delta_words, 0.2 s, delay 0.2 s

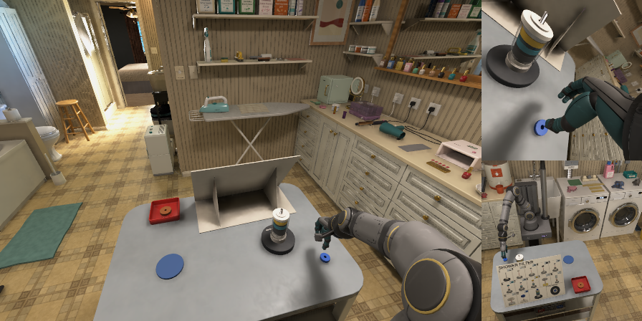R 267 586 476, 0 100 0, 1 0 100, 46, tips 13 10 104, 18 69 105, 4 68 106. Base. Camera 1537, 0 51 86, 100 0 0

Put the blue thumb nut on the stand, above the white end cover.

R right 23 down 50 near 12 ccw 2 open 1t500499500i500500500m500500500 B500500500
